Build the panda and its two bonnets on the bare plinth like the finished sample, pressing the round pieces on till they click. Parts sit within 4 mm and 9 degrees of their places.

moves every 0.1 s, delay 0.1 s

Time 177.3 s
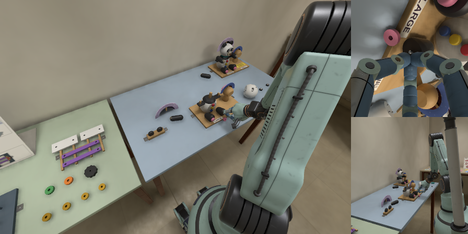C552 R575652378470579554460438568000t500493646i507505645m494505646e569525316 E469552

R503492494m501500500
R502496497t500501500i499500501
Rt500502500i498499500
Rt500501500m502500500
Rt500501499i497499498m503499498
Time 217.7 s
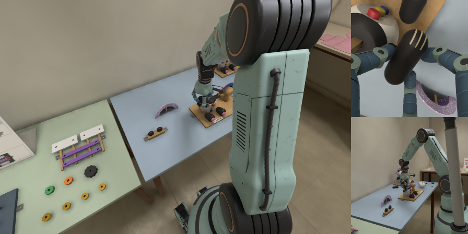C552 R537635384508599506415510449034t500471647i520513645m480513645e538520311 E469552

R500504500
R500503500
R500503500
hold
hold
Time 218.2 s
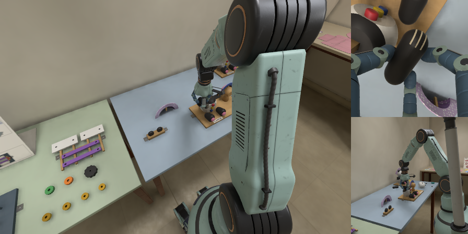C552 R537637384508599506415510449034t500471647i520513645m480513645e538521312 E469552

hold
R500504500
R500508499
R500509499
R500508500t500510497i499496499m501496499
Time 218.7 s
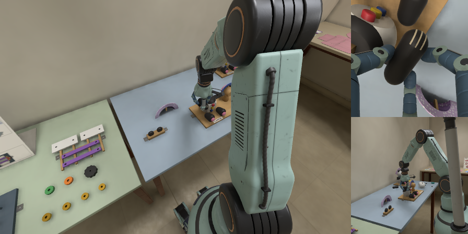C552 R537639383508599506415510449034t500471647i519513645m480512645e538521313 E469552

R500505500t500504499i500498500m500499500
Rt500499500i501501500m499501500
Rt500497500i503501500m497502500
R500501500t500495500i505502500m495502500
Rt500494499i510504501m492504501
